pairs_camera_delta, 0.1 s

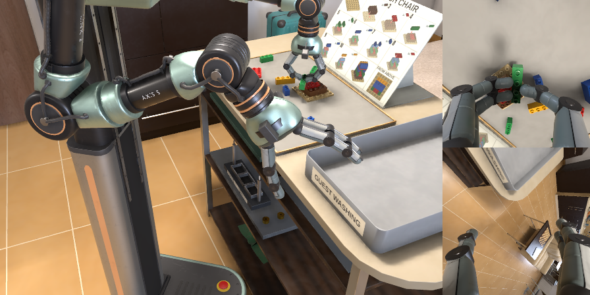R 152 41 734, 63 71 31, 75 -46 -48, 126, tips 0 -75 146, 12 74 147, -12 74 147. L 251 -205 1359, 3 81 58, -96 -14 24, 10, tips 0 14 129, 12 -13 130, -12 -12 131. Base. Camera 712, -3 -81 -59

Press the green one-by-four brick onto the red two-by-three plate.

R: position x=+0 y=+0 z=+0 rotation rx=+0.1 ry=+0.0 rz=+0.0 index index_x=+0 index_y=+0 index_z=+0 middle middle_x=+0 middle_y=+0 middle_z=+0 | L: position x=+32 y=-17 z=+18 rotation rx=-0.2 ry=-15.4 rz=-11.4 grip=-10 thumb thumb_x=+0 thumb_y=-7 thumb_z=-4 index index_x=+0 index_y=+5 index_z=-3 middle middle_x=+0 middle_y=+6 middle_z=-3 | base forward=+0 left=+0 turn_left=+0.0
